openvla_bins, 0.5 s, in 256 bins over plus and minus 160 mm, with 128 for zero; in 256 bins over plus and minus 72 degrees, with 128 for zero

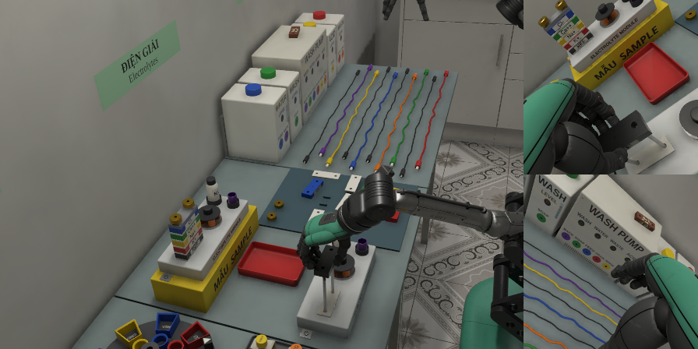R 437 -479 1703, 9 83 56, -93 -13 34, 96, tips 15 -12 123, 21 106 124, 4 106 125, -13 107 122, -28 104 102. L 129 164 1111, 10 80 59, 89 20 -41, 25, tips 15 -27 124, 21 -67 126, 4 -67 125, -13 -66 122, -28 -64 110. Base. Camera 929, -8 -83 -56

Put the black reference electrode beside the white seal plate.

128 128 128 128 128 128 255 128 128 128 128 128 128 128 128 128 128 128 128 128 128 128 129 134 132 129 127 128 26 128 128 128 128 128 128 128 128 128 128 128 128 128 128 128 128 128 128
